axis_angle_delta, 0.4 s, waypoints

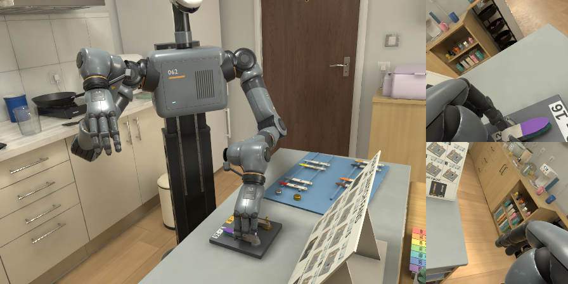R 480 -301 324, 0 1 -100, 100 0 0, 96, tips 17 -13 122, 29 106 123, 6 107 125, -18 107 121. L 607 3 40, 0 -4 -100, -84 54 -2, 3, tips 16 -32 124, 25 -59 125, 6 -44 70, -13 -40 62. Base. Camera 1334 -259 596, -91 24 -34, 28 96 -7

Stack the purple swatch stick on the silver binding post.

right position: 0.0 0.0 0.0; thumb: 0.0 0.0 0.0
left position: 0.0 0.0 0.0; gripper: 0.6; thumb: 0.0 0.1 0.0; index: 0.0 -0.2 0.0; middle: 0.0 0.0 0.1; ring: 0.0 0.0 0.0
base: 0.0 0.0 0.0
